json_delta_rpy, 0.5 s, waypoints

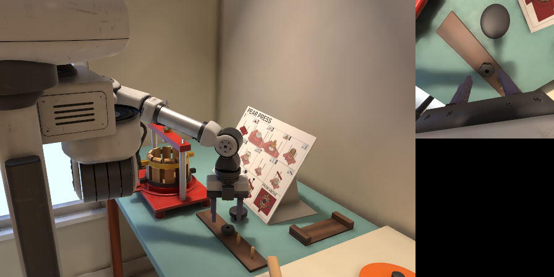R 588 119 826, 1 0 -100, 86 -51 0, 58. Base. Camera 106 -592 1349, 48 82 -32, 87 -50 2

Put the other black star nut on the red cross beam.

{"arm": {"position": {"x": 5.7, "y": -3.2, "z": -36.1}, "rotation": {"roll": 0.3, "pitch": 0.4, "yaw": -0.1}}, "base": {"forward": 0.1, "left": 0.1, "turn_left": 0.0}}
